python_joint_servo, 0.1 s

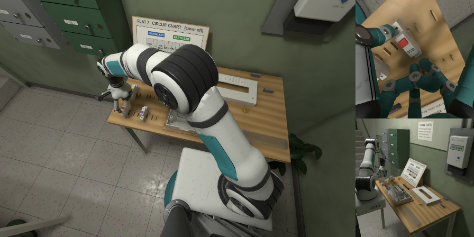R joints -61 42 83 4 50 58, 361 574 92, 0 11 -99, 100 0 0, 45, tips 0 -59 147, 111 -36 130, 9 13 147, -10 13 147, 20 7 93. Torso joints 685. Base. Camera 2 204 760, 43 10 -90, 23 -97 0
arm.servo_j([-1.066, 0.726, 1.446, 0.073, 0.867, 1.018])
arm.gripper.move(0.045)
arm.move_thumb(0.000, -0.059, 0.147)
arm.move_index(0.111, -0.036, 0.130)
arm.move_middle(0.009, 0.013, 0.147)
arm.move_ring(-0.010, 0.013, 0.147)
arm.move_little(0.020, 0.007, 0.093)
torso.move(0.685)
base.move(0.000, 0.000, 0.000)

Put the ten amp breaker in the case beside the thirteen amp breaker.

arm.servo_j([-1.065, 0.728, 1.448, 0.074, 0.861, 1.016])
arm.move_thumb(0.000, -0.060, 0.147)
